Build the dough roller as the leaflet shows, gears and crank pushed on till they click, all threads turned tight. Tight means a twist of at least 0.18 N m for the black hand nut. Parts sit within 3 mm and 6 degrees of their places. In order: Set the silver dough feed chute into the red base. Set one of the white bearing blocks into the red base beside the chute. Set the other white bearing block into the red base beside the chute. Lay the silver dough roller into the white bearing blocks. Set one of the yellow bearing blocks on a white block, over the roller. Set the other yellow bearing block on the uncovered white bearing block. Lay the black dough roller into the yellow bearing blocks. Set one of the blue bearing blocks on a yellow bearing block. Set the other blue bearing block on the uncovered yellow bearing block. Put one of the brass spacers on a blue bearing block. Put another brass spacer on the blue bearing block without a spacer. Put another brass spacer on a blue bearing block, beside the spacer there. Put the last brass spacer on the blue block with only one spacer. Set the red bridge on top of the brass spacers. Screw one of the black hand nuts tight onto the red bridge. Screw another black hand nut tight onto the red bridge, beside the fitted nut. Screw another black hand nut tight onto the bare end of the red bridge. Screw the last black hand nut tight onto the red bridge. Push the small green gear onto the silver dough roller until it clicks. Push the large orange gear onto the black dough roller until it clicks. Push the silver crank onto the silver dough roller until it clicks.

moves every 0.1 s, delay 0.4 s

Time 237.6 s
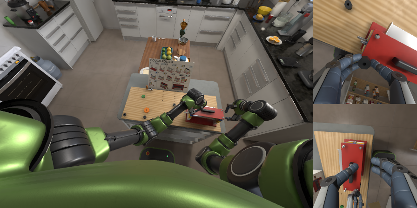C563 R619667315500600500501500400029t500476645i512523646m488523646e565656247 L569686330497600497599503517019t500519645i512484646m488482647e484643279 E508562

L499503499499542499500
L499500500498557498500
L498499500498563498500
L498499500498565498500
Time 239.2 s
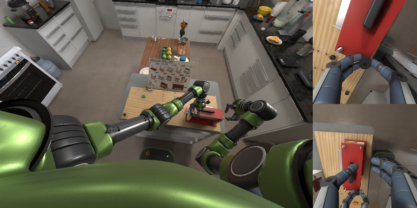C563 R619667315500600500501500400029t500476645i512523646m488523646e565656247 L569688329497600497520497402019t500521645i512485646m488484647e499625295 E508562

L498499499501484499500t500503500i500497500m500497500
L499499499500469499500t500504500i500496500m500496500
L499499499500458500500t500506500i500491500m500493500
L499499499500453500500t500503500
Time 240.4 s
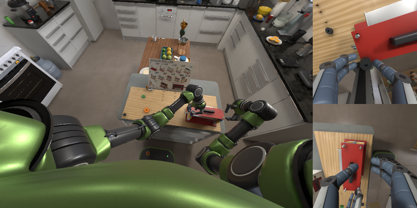C563 R619667315500600500501500400029t500476645i512523646m488523646e565656247 L569688331500600500586500449037t500528646i512474646m488474647e487639286 E508562

L485499483
L483500485t500494499
L498500479t500493499
L515500473t500491499
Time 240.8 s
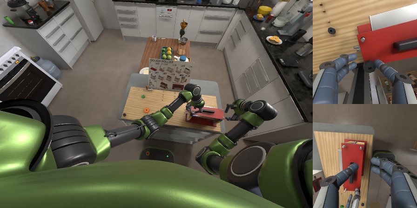C563 R619667315500600500501500400029t500476645i512523646m488523646e565655246 L567688332501600500587500451039t500530646i512474646m488474647e485639285 E508562

L519500482t500493499
R500500500 L512500499t500501500
L507499513i500501500
L509499518
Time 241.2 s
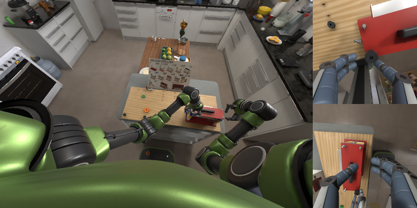C563 R619667315500600500501500400029t500476645i512523646m488523646e565656247 L565688326500600500587500451036t500527645i512474646m488474647e482643282 E508562

L510498520t500502500i500504500
L510498521i500506500
L513498517i500504500
L513499513i500501500m500503499
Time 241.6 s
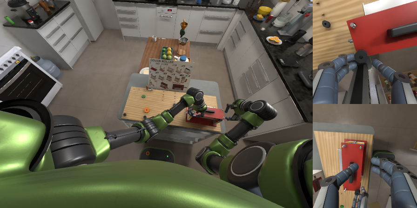C563 R619667315500600500501500400029t500476645i512523646m488523646e565655247 L570688325500600500587500450036t500526645i512470647m488474647e486641282 E508562

L494499510i500499500m500505499
L472499509
L468500501
L480499492m500501500
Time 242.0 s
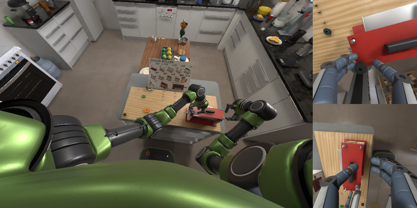C563 R619667315500600500501500400029t500476645i512523646m488523646e565656247 L574688332500600500587500450037t500527645i512475647m488470647e490637287 E508562

L491499483m500499500
L491500480
L486500483t500496500
L484500486
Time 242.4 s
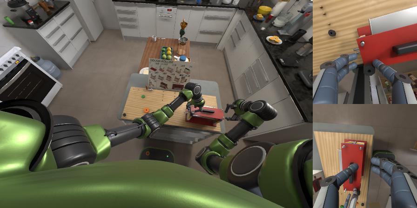C563 R619667315500600500501500400029t500476645i512523646m488523646e565656246 L568688334500600500587500450036t500527645i512474647m488475647e487638287 E508562

L498500480t500494499
L515500473t500493499
L519499481t500494499
L512499499t500499500
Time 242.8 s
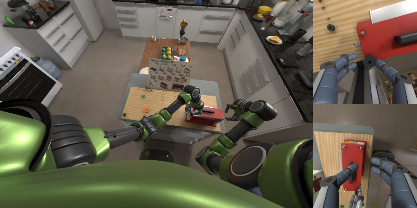C563 R619667315500600500501500400029t500476645i512523646m488523646e564656247 L565688329501600500587500450041t500532646i512474647m488474647e483642283 E508562

L507499513t500502500
L509499519i500503499
L511499520i500504499
L511498521i500505499
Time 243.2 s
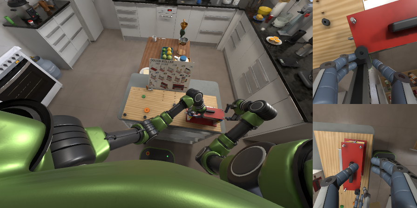C563 R619667315500600500501500400029t500476645i512523646m488523646e566656247 L569688323500600500587500450035t500525645i512472647m488474647e485643280 E508562

L513499517
L512499513i500501500m500504500
L493499511m500505499
L472499509i500499500m500506499
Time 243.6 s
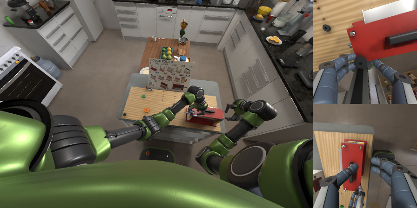C563 R619667315500600500501500400029t500476645i512523646m488523646e565655247 L572688329500600500587500450038t500527645i512473647m488472647e488639284 E508562

L468499501m500503499
L481498492m500500501
L491498484m500499500
L492500480t500498500
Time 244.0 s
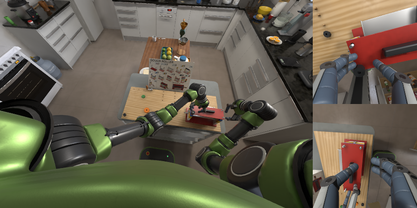C563 R619667315500600500501500400029t500476645i512523646m488523646e565656247 L574688334500600500587500450036t500527645i512475646m488474647e491635288 E508562

L486500482
L484501485t500494499
L498500479t500493499
L515500473t500492499
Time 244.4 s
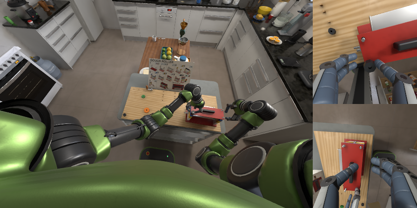C563 R619667315500600500501500400029t500476645i512523646m488523646e565656246 L568687332501600501587500450040t500531646i512474646m488474647e486639285 E508562

L519499482
L512500499t500501500
L507499514
L509499517i500503500
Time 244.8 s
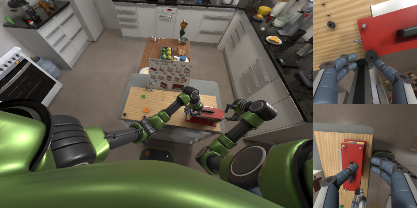C563 R619667315500600500501500400029t500476645i512523646m488523646e565656247 L565688326500600500587500450036t500527646i512474646m488474646e482643282 E508562

L508498513
Li500505499
Li500506499
Lm500501500
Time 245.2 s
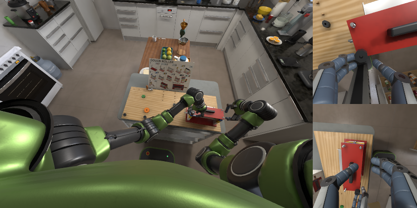C563 R619667315500600500501500400029t500476645i512523646m488523646e565656247 L570688325500600500587500450037t500526645i512470647m488474646e485641282 E508562

L500499499i500505499
L501499500i500505499m500502500
L503499507
L506499514i500506499
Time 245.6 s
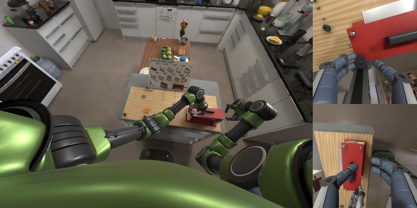C563 R619667315500600500501500400029t500476645i512523646m488523646e565656247 L572688328500600500587500450037t500527645i512472647m488473647e488639284 E508562

L512499515m500503500
L512499512i500499500m500505499
L494499511i500497500m500506499
L472499510
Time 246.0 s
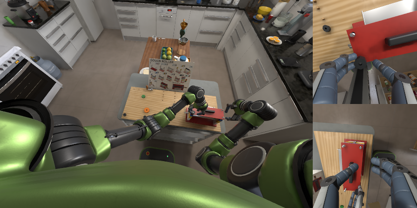C563 R619667315500600500501500400029t500476645i512523646m488523646e565656247 L572688329500600500587500450037t500527645i512475647m488471647e488639285 E508562

L469499501m500505499
L480498491m500499500
L491498483
L491500480
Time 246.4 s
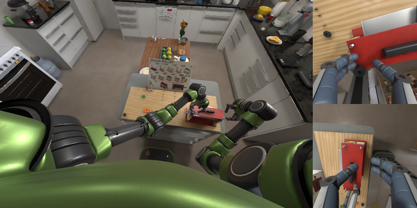C563 R619667315500600500501500400029t500476645i512523646m488523646e565655246 L574688334500600500587500450035t500527645i512475646m488474647e491635288 E508562

L486500483t500496499
L484500485t500495499
L498500480t500494499
L515500473t500493498
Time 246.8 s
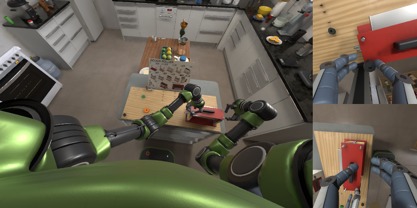C563 R619667315500600500501500400029t500476645i512523646m488523646e565656246 L568687332501600501587500450039t500531646i512474646m488475646e486640285 E508562

L519500482t500494499
L512499499t500499500
L508499513t500502501
L510499519
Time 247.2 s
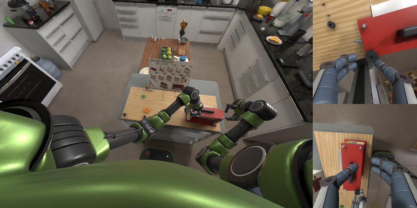C563 R619667315500600500501500400029t500476645i512523646m488523646e565656247 L565688326500600500587500450036t500528646i512474646m488474646e482643282 E508562

L511499521
L511498521i500505500
L513498517
L512499512i500501500
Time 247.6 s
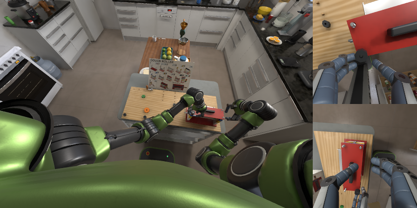C563 R619667315500600500501500400029t500476645i512523646m488523646e565656247 L570688325500600500587500450037t500526645i512470647m488474646e485641282 E508562

L493499511m500505499
L472499510m500506499
L469499502
L481499492m500501500
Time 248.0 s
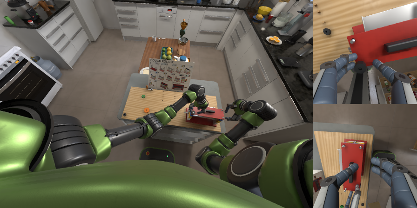C563 R619667315500600500501500400029t500476645i512523646m488523646e565656247 L574688332500600500587500450038t500527646i512475647m488470647e490636287 E508562

L491499483m500499500
L491500479
L485500482t500496499
L484500485t500495499
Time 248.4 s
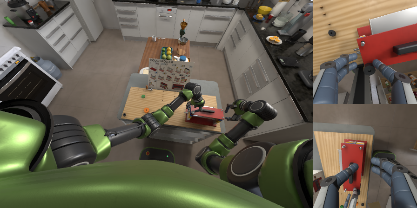C563 R619667315500600500501500400029t500476645i512523646m488523646e565656247 L568688334501600500587500450036t500528646i512474647m488475646e487638287 E508562

L498500480t500494498
L515500474t500493498
L519500482
L512499499t500500501
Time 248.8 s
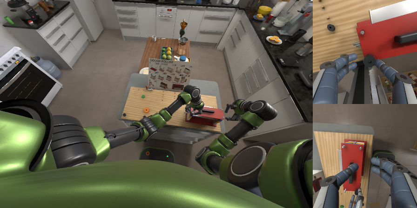C563 R619667315500600500501500400029t500476645i512523646m488523646e564656247 L565688329501600500587500450040t500532646i512474647m488474646e483642283 E508562

L508499513t500502501
L510499518
L511499520
L511498521i500505499
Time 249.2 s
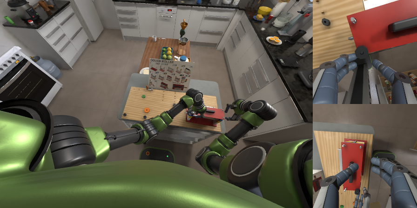C563 R619667315500600500501500400029t500476645i512523646m488523646e566656247 L569688323500600500587500450035t500525644i512472647m488474646e485643280 E508562

L513498518i500505499
L512498513i500501500
L493498511m500505499
L472499509m500506499
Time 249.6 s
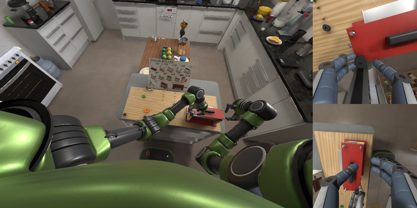C563 R619667315500600500501500400029t500476645i512523646m488523646e565655247 L572688329500600500587500450038t500527645i512472647m488472647e488639284 E508562

L469500501m500503500
L481499492
L491499484m500499500
L491500480m500499500
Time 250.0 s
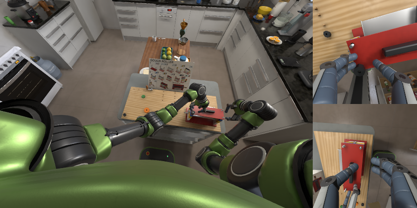C563 R619667315500600500501500400029t500476645i512523646m488523646e565656246 L574688334500600500587500450036t500527645i512474646m488473646e491635288 E508562

L486500482
L484500485t500495499
L498500480t500494499
L515500473t500493499
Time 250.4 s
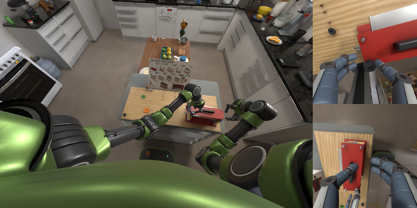C563 R619667315500600500501500400029t500476645i512523646m488523646e565656246 L568687332501600501587499450039t500531646i512474647m488474646e486639285 E508562

L519500482
L512499499t500499500
L507499514t500502500
L509499519
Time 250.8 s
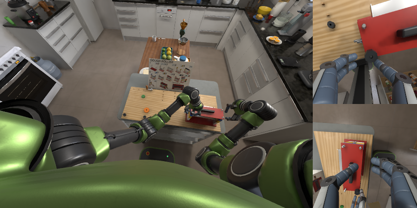C563 R619667315500600500501500400029t500476645i512523646m488523646e565656247 L565688326500600500587500450036t500528645i512474647m488474646e482643282 E508562

L511499521i500504499
L511498521i500505499
L513498517
L512499512i500501500m500503500
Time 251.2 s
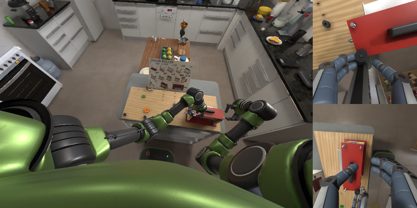C563 R619667315500600500501500400029t500476645i512523646m488523646e565656247 L570688325500600500587500450037t500526645i512470647m488474646e485641282 E508562

L493499510i500499500m500505499
L471499510m500505499
L466499508
Lm500500501
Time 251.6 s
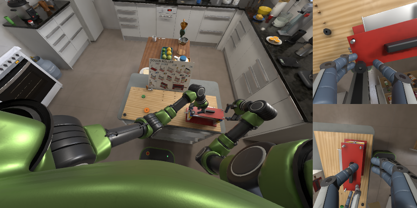C563 R619667315500600500501500400029t500476645i512523646m488523646e565656247 L574688332500600500587500450038t500527645i512475646m488470647e490636287 E508562

Lm500499500
Lm500499500
Lt500496500
L498500497t500495499
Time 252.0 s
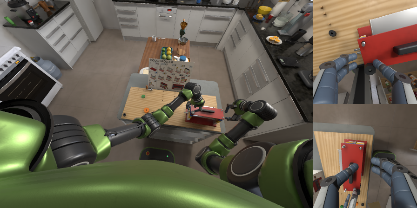C563 R619667315500600500501500400029t500476645i512523646m488523646e565656247 L567688335501600500587500450036t500528645i512474646m488475646e487638287 E508562

L499500492
L500500486t500495499
L497500481
L492500478
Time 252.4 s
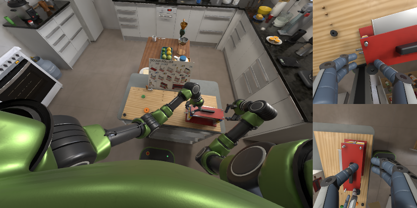C563 R619667315500600500501500400029t500476645i512523646m488523646e565656247 L567688336500600500587500450039t500530646i512474646m488474646e486638287 E508562

L484500481t500495499
L483500484t500493499
L498500479t500492499
L515500474t500491499
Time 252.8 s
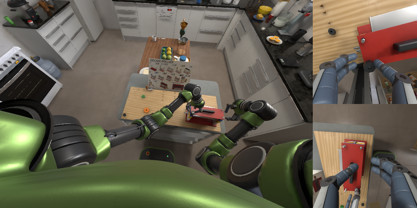C563 R619667315500600500501500400029t500476645i512523646m488523646e564655246 L567687332501600501587500451039t500530646i512474646m488474646e485639285 E508562

L519500483
L512500500t500502500
L508499513t500504500
L509499518i500503500
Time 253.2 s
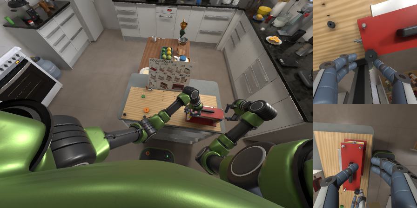C563 R619667315500600500501500400029t500476645i512523646m488523646e565656247 L565688326501600501587500450035t500526645i512474646m488474646e482643282 E508562

L511499520t500502500i500504500
L511498521i500506499
L513498518
L513498513i500501500
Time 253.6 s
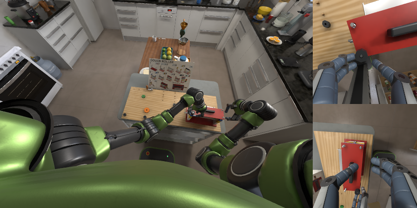C563 R619667315500600500501500400029t500476645i512523646m488523646e565656247 L570688325500600500587500450037t500526645i512470647m488474646e485641282 E508562

L493499511i500499500m500505499
L472499509
L468500501
L480499491m500501500
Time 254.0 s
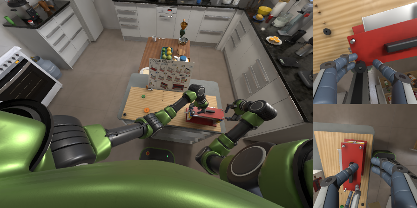C563 R619667315500600500501500400029t500476645i512523646m488523646e565656247 L575688332500600500587500450037t500527645i512475646m488470647e490636287 E508562

L491499483m500499500
L491500480
L485500481
L483500482t500495499
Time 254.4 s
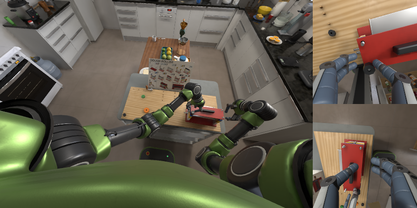C563 R619667315500600500501500400029t500476645i512523646m488523646e565656246 L568688334501600500587500450036t500528645i512474646m488475646e487638287 E508562

L497499478t500493499
L514500473t500492499
L519500483
L513500500t500501500
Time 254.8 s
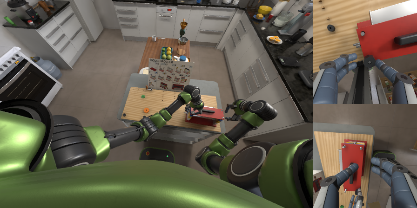C563 R619667315500600500501500400029t500476645i512523646m488523646e564655246 L565688329500600500587500450041t500532646i512474646m488474646e483641283 E508562

L508499514
L509499519i500502500
L511498520
L510498520i500505499
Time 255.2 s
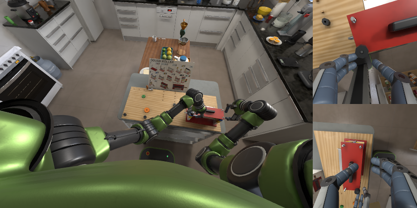C563 R619667315500600500501500400029t500476645i512523646m488523646e566656247 L570688323500600500587500450034t500525645i512473646m488474646e485643281 E508562

L513498516
L513499511i500501500m500504500
L498499498m500505500
L481499488500497500500
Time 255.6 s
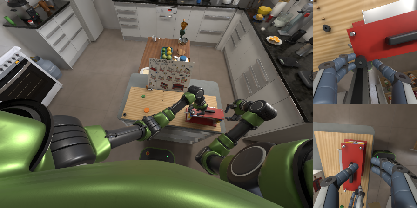C563 R619667315500600500501500400029t500476645i512523646m488523646e565655247 L572688329500600500587500450038t500527645i512473647m488471647e488639284 E508562

L476500486500486500500m500506499
L483499489500474500500m500506499
L493499495500465500500m500503499
L498499498500463500500m500499500
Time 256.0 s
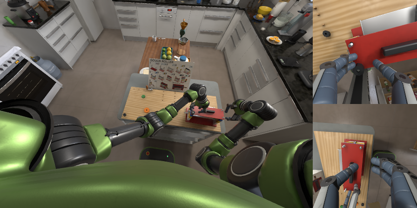C563 R619667315500600500501500400029t500476645i512523646m488523646e565655246 L575688332500600500587500450037t500527645i512474646m488471647e491635287 E508562

L500500500500473499500m500498500
hold
hold
hold
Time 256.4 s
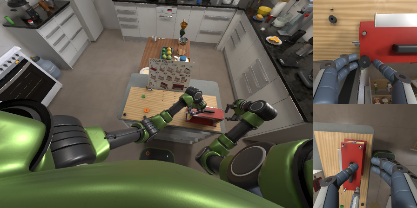C563 R619667315500600500501500400029t500476645i512523646m488523646e565656247 L570688329500600500597500478035t500527645i512474646m488476646e485642282 E508562

hold
hold
hold
Lt500496500i500505500m500504500
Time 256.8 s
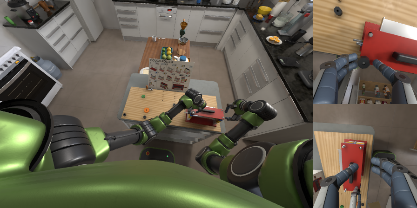C563 R619667315500600500501500400029t500476645i512523646m488523646e565655247 L570688329500600500600500495036t500527645i512474646m488474646e482644279 E508562

L499500499
Lt500496500i500505500m500504500
Lt500496500i500505500m500504500
L498499499t500496500i500505500m500504500
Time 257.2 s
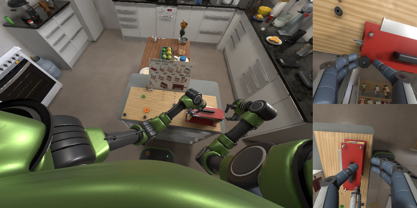C563 R619667315500600500501500400029t500476645i512523646m488523646e565656247 L570688329501600500600499495035t500527645i512474646m488474646e483644279 E508562

Lt500496500i500505500m500501500
Lt500496500i500505500m500499500
L499499499500503500500t500499500i500501500m500501500
L499499499500518500500t500492497i500506498m500507498
